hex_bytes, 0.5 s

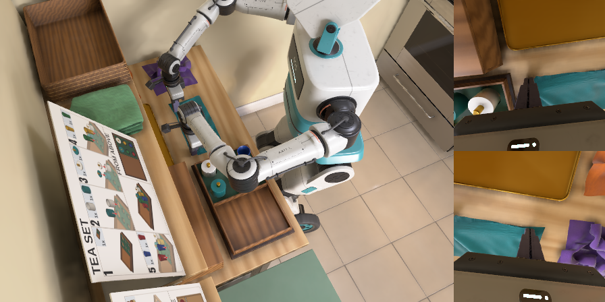R -179 1209 886, 0 100 0, -41 0 91, 2. L -98 1207 680, 0 100 1, -41 -1 91, 2. Base. Camera 1230, 2 87 49, 100 -3 0

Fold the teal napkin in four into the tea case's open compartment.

8057F783A800800800FA380F7C1832800800800FB7800800800
